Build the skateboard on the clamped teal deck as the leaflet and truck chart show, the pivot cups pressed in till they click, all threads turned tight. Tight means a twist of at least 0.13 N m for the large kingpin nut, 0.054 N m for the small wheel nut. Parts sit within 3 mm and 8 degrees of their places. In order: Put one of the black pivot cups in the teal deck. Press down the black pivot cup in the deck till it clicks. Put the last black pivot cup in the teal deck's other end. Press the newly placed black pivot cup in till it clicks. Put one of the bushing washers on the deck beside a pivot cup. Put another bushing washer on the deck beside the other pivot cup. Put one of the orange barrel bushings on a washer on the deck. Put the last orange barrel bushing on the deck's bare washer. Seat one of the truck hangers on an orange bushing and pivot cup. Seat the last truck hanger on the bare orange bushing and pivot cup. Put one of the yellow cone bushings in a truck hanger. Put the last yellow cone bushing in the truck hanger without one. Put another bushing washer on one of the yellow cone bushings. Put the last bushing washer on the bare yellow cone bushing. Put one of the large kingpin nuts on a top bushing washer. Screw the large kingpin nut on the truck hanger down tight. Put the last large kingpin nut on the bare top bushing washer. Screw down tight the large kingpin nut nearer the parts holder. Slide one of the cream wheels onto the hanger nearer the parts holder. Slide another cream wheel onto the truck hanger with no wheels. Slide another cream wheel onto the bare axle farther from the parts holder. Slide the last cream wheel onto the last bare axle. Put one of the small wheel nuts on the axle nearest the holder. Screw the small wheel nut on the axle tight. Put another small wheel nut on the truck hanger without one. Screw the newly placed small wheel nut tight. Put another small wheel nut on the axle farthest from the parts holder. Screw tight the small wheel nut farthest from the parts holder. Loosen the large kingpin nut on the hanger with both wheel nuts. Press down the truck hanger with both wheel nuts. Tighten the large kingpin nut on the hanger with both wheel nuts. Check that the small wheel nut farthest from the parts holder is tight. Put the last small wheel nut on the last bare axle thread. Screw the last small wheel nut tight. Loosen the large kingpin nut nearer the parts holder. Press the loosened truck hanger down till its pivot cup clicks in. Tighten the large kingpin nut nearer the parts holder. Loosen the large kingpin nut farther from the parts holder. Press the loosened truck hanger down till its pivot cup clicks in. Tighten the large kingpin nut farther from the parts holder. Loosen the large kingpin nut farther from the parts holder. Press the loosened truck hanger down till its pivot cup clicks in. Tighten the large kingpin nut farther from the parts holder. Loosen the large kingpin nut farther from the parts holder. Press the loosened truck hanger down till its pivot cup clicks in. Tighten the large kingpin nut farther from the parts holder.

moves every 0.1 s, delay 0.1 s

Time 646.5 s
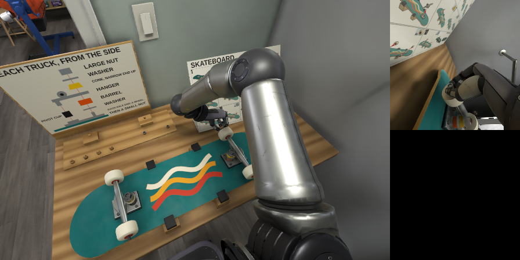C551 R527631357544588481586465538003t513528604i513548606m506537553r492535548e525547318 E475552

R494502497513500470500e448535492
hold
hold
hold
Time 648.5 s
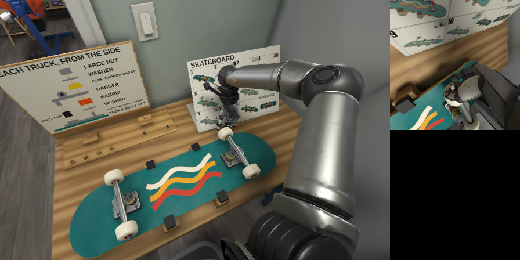C551 R527631357456569442568567529015t512520605i513559605m505536560r492534555e564553315 E475552

R504507501478500554500
R503504501485500540500
R501502500
hold
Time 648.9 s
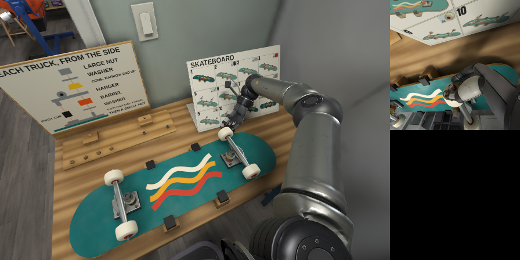C551 R528632357429516431517598506015t512520605i513559605m505536562r492534555e566571317 E475552

hold
hold
hold
Rt500507500i500495500
R499499498500500498500
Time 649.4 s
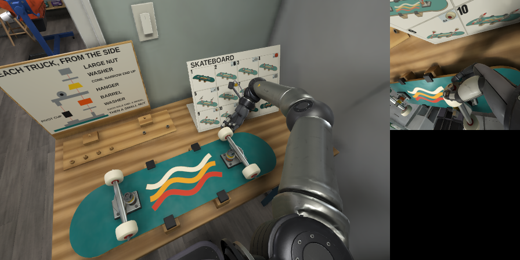C551 R528632357428510431509599504015t512520605i513559605m505536562r492534555e565573317 E475552

Ri500494500
R500499498501500498500t500506500i500494500
R500499498501500498500t500506500i500494500
R500499498501500498500t500501500i501494500
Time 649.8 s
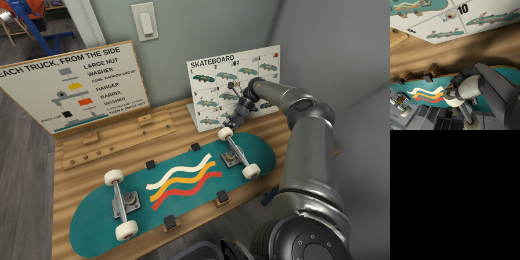C551 R528632357428511431511599504005t512527605i513553606m505536562r492534555e565573317 E475552

R499499498501500498500i501494500
R499499499502500496500t501508497i501495498e508501497
R499496499506500487500t501514496i501492497m500500498r500500498
R498494498511500475500t501517495i502489495m500500497
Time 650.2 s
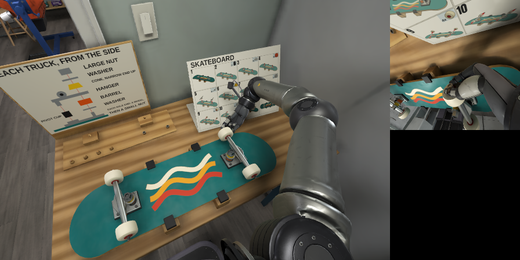C551 R528632357429514431514599505004t513527605i513549606m505536562r492534555e566572317 E475552

R498493498515500465500r500500497
R497493498518500459500m500500497
R496493498519500456500m500500497r500500498
R495493497520500455500t501514495r500500498
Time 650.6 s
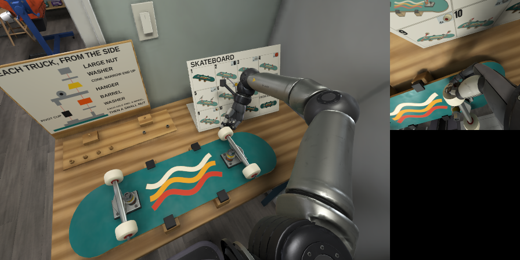C551 R528631357439546435545587519002t512529605i514549606m505537559r492534553e570563314 E475552

R495494497520500455500
R494495497520500455500m500500497r500500498
R494496497520500455500
R493497497519500455500i502487495r500500498
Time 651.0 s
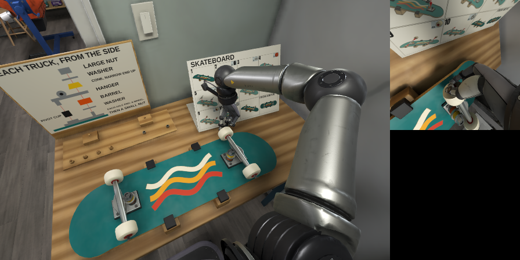C551 R527630357473582450581548535001t512530605i514550606m505537556r492534551e563551315 E475552

R493498497519500455500t502513496m500501498r500501498
R493499496519499455500
R493499496520499455500
R493500496520499455500e423517504
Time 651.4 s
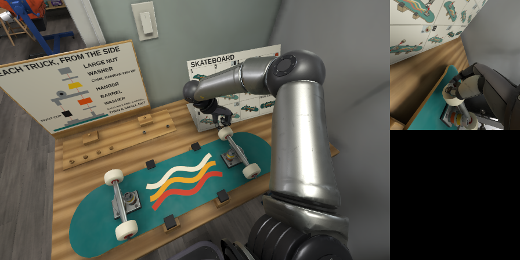C551 R527630357520593470592493540002t513529605i514549606m505537554r492535548e542546319 E475552

R493502496520500455500m500500499r500501499e416526497
R493503496518500458500e415534490
R494501497513499470500e436528488
R496500498507499484500
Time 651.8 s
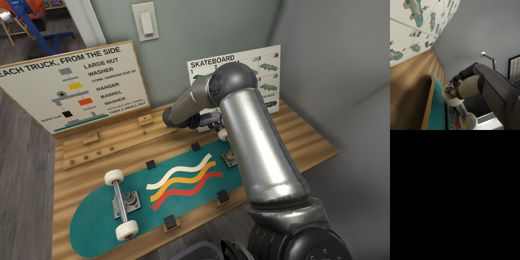C551 R527631356565576490574441532002t513529605i514549605m505538553r492535547e515554319 E475552

hold
hold
hold
hold
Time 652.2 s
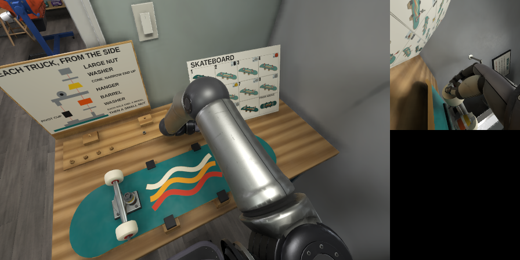C551 R526631356575566495565429529002t513529605i514550606m505538552r492536547e506558316 E475552

R499498499500500501500t501507498i501494498
R499498500499500503500t500499500i500499500
R500498500497500507500t500498500i500501500
R501497501494500514500t500497500i500503500
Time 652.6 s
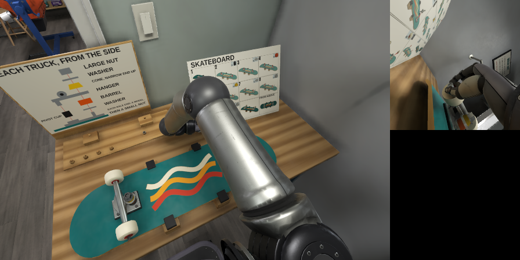C551 R526631356574567495566430529003t513529605i514551606m505538552r492536547e507558316 E475552

R504497501487501530500t500497500i500504500
R507496502480501546500t500492500i499508500m500500502r500499502
R508496502475500559500t500494500i499505500m500499506r500499504
R508497502473500565500t500496499m500498506r500499504
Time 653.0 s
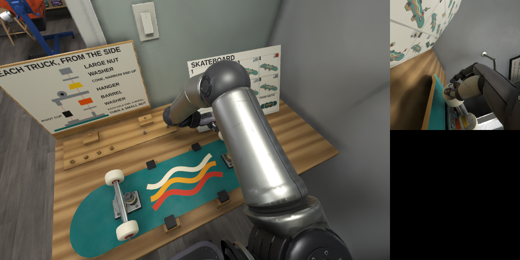C551 R527631357553584484582455536009t513524605i514555606m505538553r492536547e519548318 E475552

R507499503473500566500m500499506r500499505
R507501503473500566500m500500505r500499505
R507503504473500566500m500501503
R507505503473501566500m500500502
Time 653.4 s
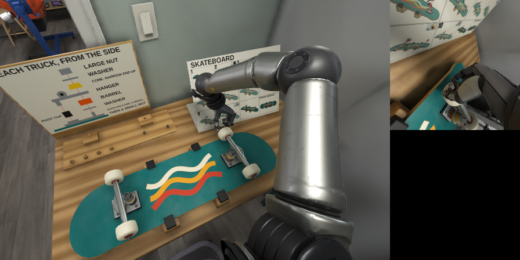C551 R527631357485588455587534537014t513521604i513558606m505536560r492534553e553545316 E475552

R507506503473501566500m500500501
R506507502474501562500
R504505501482501545500
R502503500491501526500
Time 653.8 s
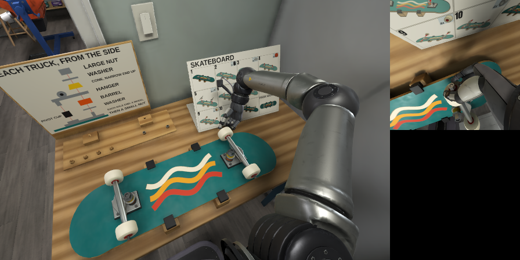C551 R527632357436538433538591515014t513521604i513558606m505536562r492534555e567563316 E475552

hold
hold
hold
hold
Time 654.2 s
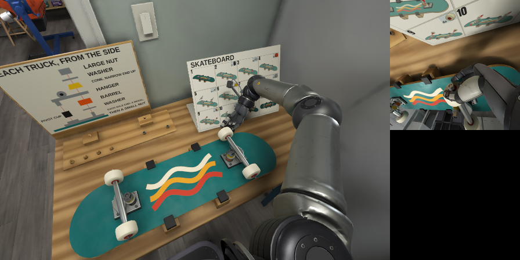C551 R528632357429517432516598507014t513521604i513558606m505536562r492534555e567570317 E475552

hold
hold
R499500499
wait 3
R500499498500500499500t500503500i500494499
R500499498500500498500t500504500
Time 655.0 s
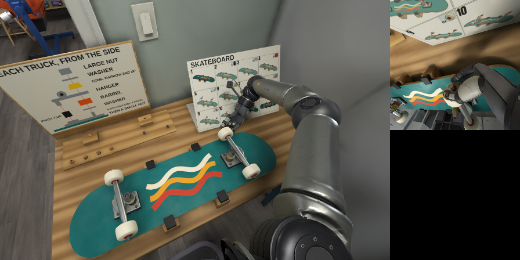C551 R528632357429517432516598507014t513521604i513558606m505536562r492534555e566571317 E475552

R500499498501500498500
R500499498501500498500t500504500i500496500
R500499498501500498500t500503500
R499499499501500498500t500503500i500497500
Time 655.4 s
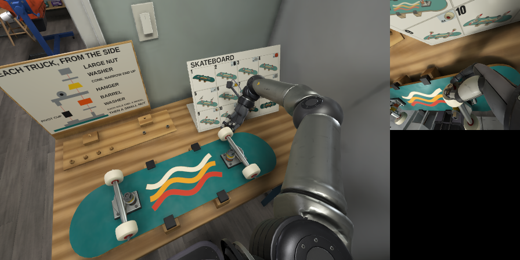C551 R528632357429519432518598508007t513524604i513552605m505536562r492534555e567570316 E475552

R499499499501500498500t500504500i500496500
R499499499502500496500t499499500i500496500
R499497499505500487500t500498500i500497500e507490495
R498495498510500476500t500504499i500497499
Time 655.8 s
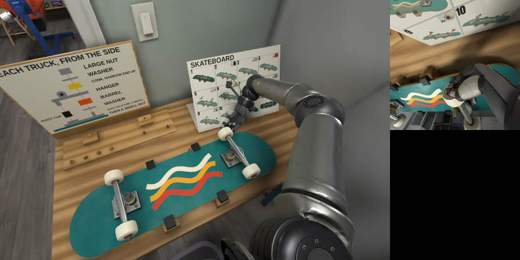C551 R528632357430521432521597509004t513526605i513549606m505536562r492534555e567569316 E475552

R497492498514499466500t501511497i501494497m500500498r500500498
R496492497517499461500t501513497i502490496m500500497
R496493497519499458500r500500497e485460500
R495494497519500457500i502489496m500500497e474458502
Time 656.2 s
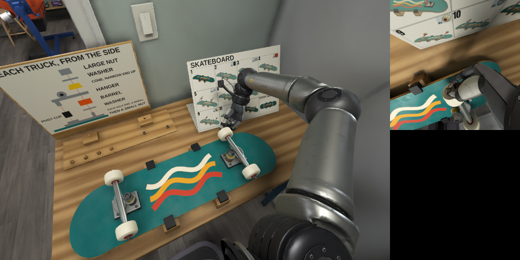C551 R528632357442551437551584521003t513527604i513549605m505536561r492534554e569561314 E475552

R495494497519500457500m500500497r500500498
R494495497519500457500r500500498
R494496497519500456500i501490496m500500497r500500498
R493497496519500456500
